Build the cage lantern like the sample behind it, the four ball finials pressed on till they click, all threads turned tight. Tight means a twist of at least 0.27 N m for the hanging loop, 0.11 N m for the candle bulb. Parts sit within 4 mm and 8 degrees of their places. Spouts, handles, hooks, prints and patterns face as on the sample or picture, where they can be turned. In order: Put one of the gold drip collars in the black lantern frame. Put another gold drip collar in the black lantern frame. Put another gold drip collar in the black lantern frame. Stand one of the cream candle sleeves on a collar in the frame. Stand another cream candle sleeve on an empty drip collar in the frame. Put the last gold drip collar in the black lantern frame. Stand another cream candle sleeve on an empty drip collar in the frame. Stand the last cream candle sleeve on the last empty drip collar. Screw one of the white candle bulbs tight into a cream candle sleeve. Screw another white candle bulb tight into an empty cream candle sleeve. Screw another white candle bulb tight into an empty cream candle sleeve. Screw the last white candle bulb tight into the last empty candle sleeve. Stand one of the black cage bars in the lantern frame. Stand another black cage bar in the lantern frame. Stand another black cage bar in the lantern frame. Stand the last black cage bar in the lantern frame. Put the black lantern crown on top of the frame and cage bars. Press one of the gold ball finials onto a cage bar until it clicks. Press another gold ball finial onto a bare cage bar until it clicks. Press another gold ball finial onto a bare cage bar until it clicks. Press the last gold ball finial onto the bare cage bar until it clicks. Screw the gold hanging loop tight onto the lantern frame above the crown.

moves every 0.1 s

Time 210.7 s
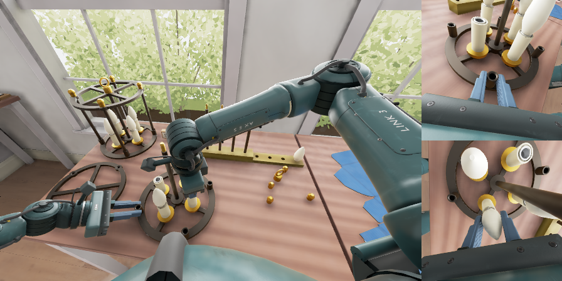C541 R487604310496599515467485593034e560534319 L446626304580550533538499408020e369557232

hold
R499501500500478500510
R498501500500457500507e511500500
R498501499499449501500
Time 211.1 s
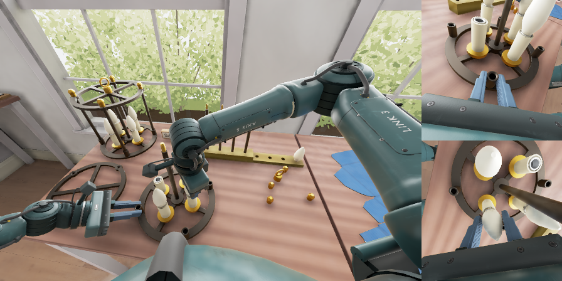C541 R487604310492599512441485579041e562534319 L446627304580550533538500408020e369558232

R499500500500449501500
R500499500500449500500
R499499500500448500500
R499500499500449500500e505503500
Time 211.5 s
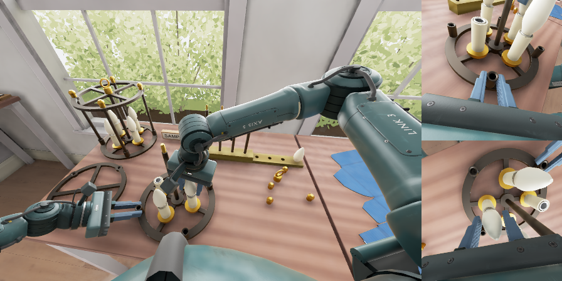C541 R487605310486599503402485517041e567536319 L446627304580550533538500408020e369558232

R500500499500449500500
R500500500500448500500
R500500500500448500500
R500500499500449500500
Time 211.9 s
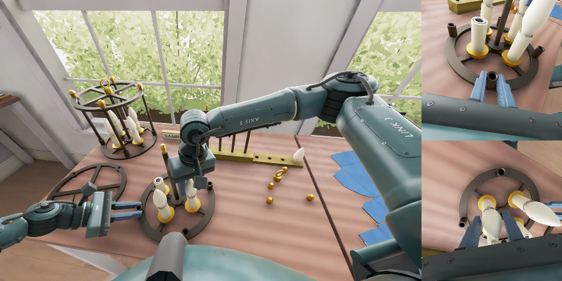C541 R487605310488599493418486445041e567539319 L446627304580550533538500408020e369558232

R500500499500449500500e490500501
R501500500500449500500
R501500500501452500500
R500500500500469500500
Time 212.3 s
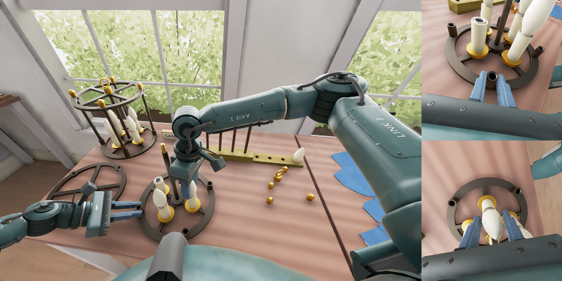C541 R487605309495599487468486406041e563539319 L446627304580550533538499408020e369558232

R500500500500489500500
R500500500500498500500
hold
hold
